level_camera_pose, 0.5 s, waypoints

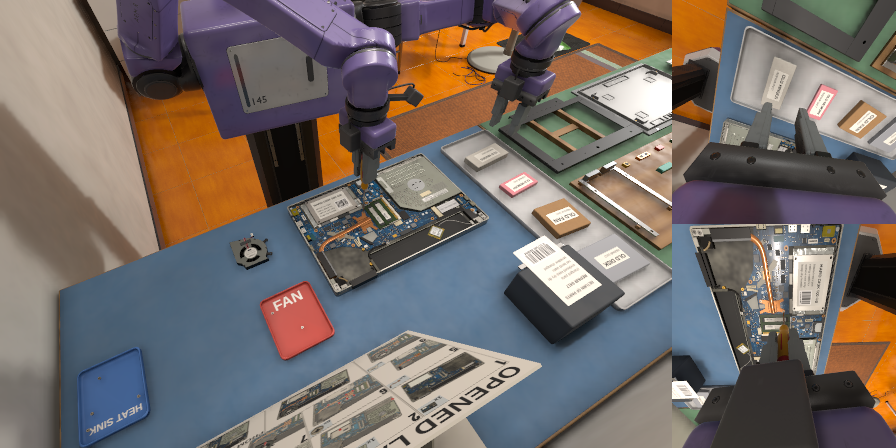R 36 456 487, 0 100 0, -59 0 80, 16. L 345 468 636, 0 100 0, 64 0 -77, 34. Base. Camera 1390, -3 78 62, 100 4 0
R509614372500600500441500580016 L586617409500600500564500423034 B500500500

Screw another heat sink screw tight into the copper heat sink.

R509612372500600500410500457000
